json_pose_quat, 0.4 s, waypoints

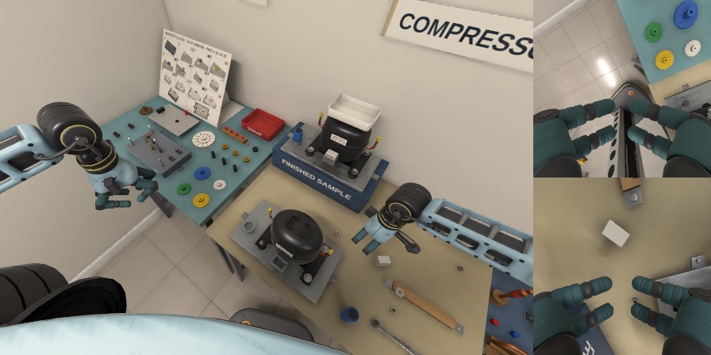R 420 -225 867, 1 1 -100, -76 65 0, 20, tips 19 -18 109, 19 18 109, -19 18 109, -19 -18 109. L 317 388 1037, 0 0 -100, 63 -77 0, 14, tips 19 15 109, 19 -15 109, -19 -15 109, -19 15 109. Base. Camera 125 17 1491, 58 13 -80, 22 -97 0
{"right": {"position": [0.420, -0.225, 0.867], "rotation": [0.004, -0.416, 0.909, 0.001], "gripper": 0.020, "thumb": [0.019, -0.018, 0.109], "index": [0.019, 0.018, 0.109], "middle": [-0.019, 0.018, 0.109], "ring": [-0.019, -0.018, 0.109]}, "left": {"position": [0.317, 0.388, 1.037], "rotation": [0.001, -0.942, -0.337, 0.002], "gripper": 0.014, "thumb": [0.019, 0.015, 0.109], "index": [0.019, -0.015, 0.109], "middle": [-0.019, -0.015, 0.109], "ring": [-0.019, 0.015, 0.109]}, "base": [0.000, 0.000, 0.000]}

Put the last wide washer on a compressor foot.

{"right": {"position": [0.328, -0.294, 0.866], "rotation": [0.000, 0.031, 1.000, 0.004]}, "left": {"rotation": [0.001, -0.940, -0.340, 0.002]}}
